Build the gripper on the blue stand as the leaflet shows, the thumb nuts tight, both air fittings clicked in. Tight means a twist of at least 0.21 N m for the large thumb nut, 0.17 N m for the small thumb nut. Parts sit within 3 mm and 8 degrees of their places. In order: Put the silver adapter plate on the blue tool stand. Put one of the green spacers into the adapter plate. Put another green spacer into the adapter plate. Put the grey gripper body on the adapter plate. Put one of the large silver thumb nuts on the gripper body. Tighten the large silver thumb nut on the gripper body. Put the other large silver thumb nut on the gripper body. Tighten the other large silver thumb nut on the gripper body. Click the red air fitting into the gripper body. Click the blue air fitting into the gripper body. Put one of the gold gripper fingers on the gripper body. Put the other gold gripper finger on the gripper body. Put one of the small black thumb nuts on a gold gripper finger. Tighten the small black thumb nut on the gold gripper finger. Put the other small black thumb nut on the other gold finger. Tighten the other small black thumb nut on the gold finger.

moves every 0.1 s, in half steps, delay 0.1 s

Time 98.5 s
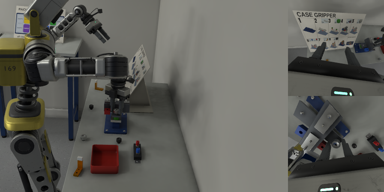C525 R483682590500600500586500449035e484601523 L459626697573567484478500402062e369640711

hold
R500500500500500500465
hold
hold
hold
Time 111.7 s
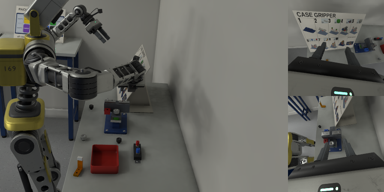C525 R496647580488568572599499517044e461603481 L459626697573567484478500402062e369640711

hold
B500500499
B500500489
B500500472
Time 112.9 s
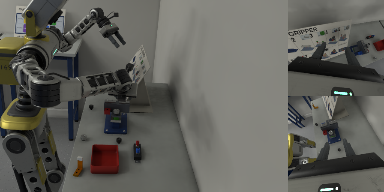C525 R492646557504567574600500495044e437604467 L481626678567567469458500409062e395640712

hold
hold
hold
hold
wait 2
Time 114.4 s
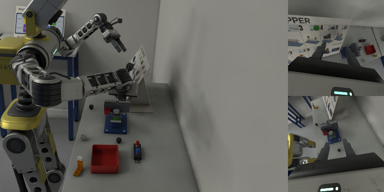C525 R492646557503567574600500496044e437604468 L484635671561566457467472410062e400648708

L519540439464492526500e533534475
L520538426465494528500e541532473
L520538414466496531500e546532469
L518536404465498533500e552532463
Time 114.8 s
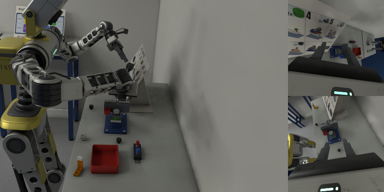C525 R492646557503567574600500496044e437604468 L488642660553565445478448417062e406654704

L514532392467498537500e554530459
L509528380471500539500
L501522371474502541500
L493518364479506541500
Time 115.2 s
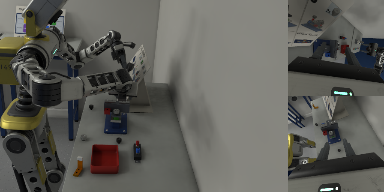C525 R492646557503567574600500496044e437604468 L491649637536562431496426432062e418660695

L484516359485508542500e571508446
L474514358492508542500e571498446
L462512358499508541500e571492442
L450512363505510540500e568486438
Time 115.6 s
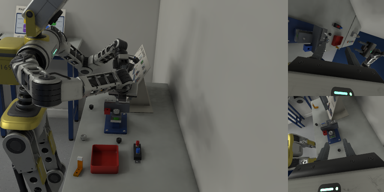C525 R492646557503567574600500496044e437604468 L488653607513561422517421441062e433662684

L442514369511510537500e567480437
L435518381518508533500e564472438
L430524393523506527500e559466437
L427532407528504523500e555462437
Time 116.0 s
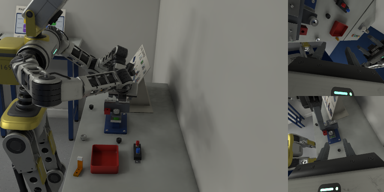C525 R492646557503567574600500496044e437604468 L475657576488569429535436432062e451655667

L427538423533502519500e549458436
L429542438536500514500e543456437
L436546451537496508500e539452441
L443552467537494503500e533452443
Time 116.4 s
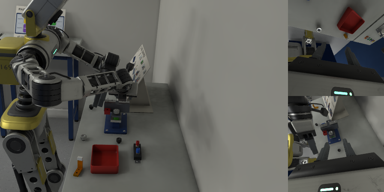C525 R492646557503567574600500496044e437604468 L461664562479581445540457420062e458648656

L453554482538492499500e527454446
L463552492535492495500e522454450
L472550500533490491500e517456454
L480548507531490490500e513458457
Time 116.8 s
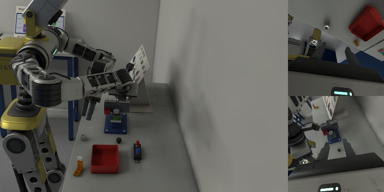C525 R492646557503567574600500496044e437604468 L451676557481593469545480413062e465639645

L489544512528490488500e510460462
L494540515525490489500e507466467
L497534517520490489500e504472470
L502528517518492489500e502476476
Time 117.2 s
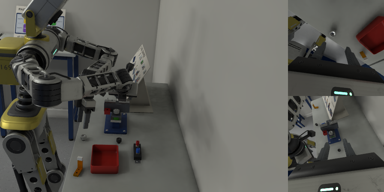C525 R492646557503567574600500496044e437604468 L448687559492599490552496415062e467629635

L505522515513494489500e502478480
L505516512510494490500e500488484
L502510508508496493500e500492488
L501506503e500496493
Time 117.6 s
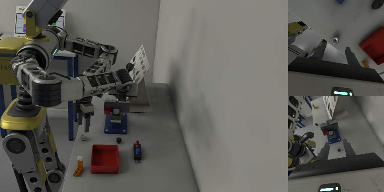C525 R492646557503567574600500496044e437604468 L449691562499600499556499417062e467626632

L502502501e501494498
Le500500500
hold
hold
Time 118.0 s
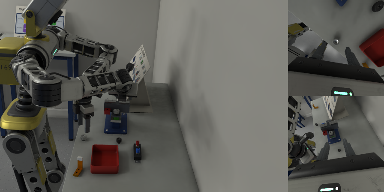C525 R492646557503567574600500496044e437604468 L449691563500600500556500417062e467625631

hold
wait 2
L502524501500500500486
L502546501
L502550501
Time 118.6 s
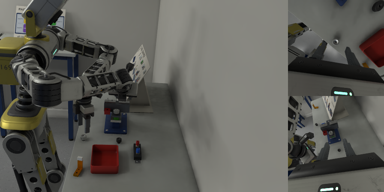C525 R492646557503567574600500496044e437604468 L449695563500600500556500417048e467628631

L500540500
L499532502
L500524500
L500514500
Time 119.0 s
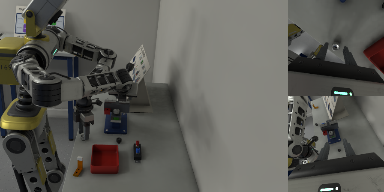C525 R492646557503567574600500496044e437604468 L449702563500600500556500417048e466631631

L500506500
hold
L500500500500500500460
L500498500500500500460
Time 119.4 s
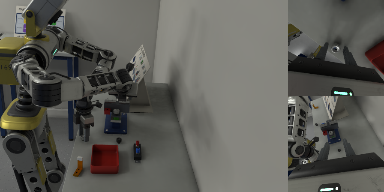C525 R492646557503567574600500496044e437604468 L449704563500600500556500417048e466632631

L500498500500500500466
L500500500
hold
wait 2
L502474501500498500500
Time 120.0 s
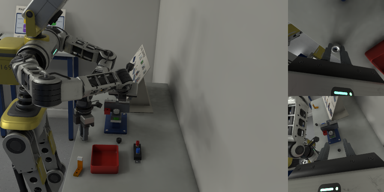C525 R492646557503567574600500496044e437604468 L449704563500600500556500417026e466632631

L502448504
L506422513500492500500
L511404520500488500500
L514394524500486500500
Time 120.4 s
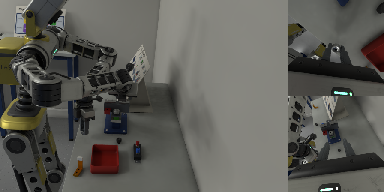C525 R492646557503567574600500496044e437604468 L450694564500600500558500419026e467627633

L515396525502484501500
L521400535502484501500
L527410548500482500500
L537432568500482500500
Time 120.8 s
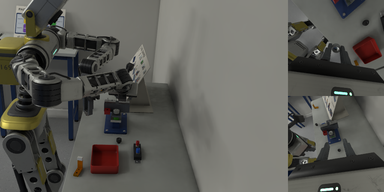C525 R492646557503567574600500496044e437604468 L453672570500600500567500426026e469616640

L548454581502482501500
L554476591502484501500
L554492594500484500500
L556502595500484500500
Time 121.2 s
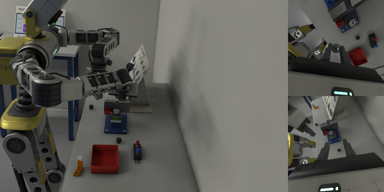C525 R492646557503567574600500496044e437604468 L463661586500600500576500435026e468611658

L556508595502484501500
L554522591502484501500
L549540586501484498500e464512569
L541560572501484498500
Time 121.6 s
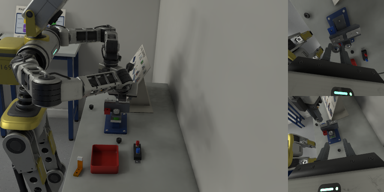C525 R492646557503567574600500496044e437604468 L474663607499600500583501445026e461612677

L532570553500486500500
L519564532500490500500
L511548518
L503524506
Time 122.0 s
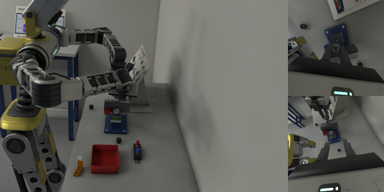C525 R492646557503567574600500496044e437604468 L481676619499600500588501453026e455618686

hold
L500500500
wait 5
L503500499
L504502500
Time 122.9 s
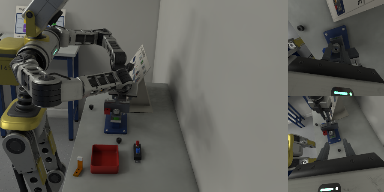C525 R492646557503567574600500496044e437604468 L481680620500600500588500453026e455619686

L504506500
L503508502
L502506501
L500506500
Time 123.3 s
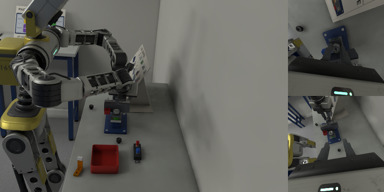C525 R492646557503567574600500496044e437604468 L482681620500600500588500453026e455620686

L500506500
hold
hold
L501500498500544500500
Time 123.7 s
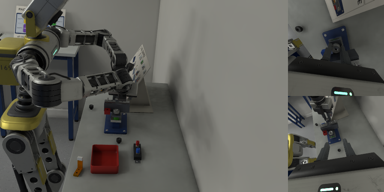C525 R492646557503567574600500496044e437604468 L482682620500600500588500453026e455620686

L501500498500590500500
L501500498500608500500
L500500500500610500500
L498500499500610500500e502490497
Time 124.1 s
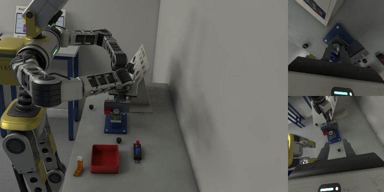C525 R492646557503567574600500496044e437604468 L482682620500600500536500407026e455620686

L498500499500610500500
L498500499500610500500
L498500499500608500500
L499500502500608500500
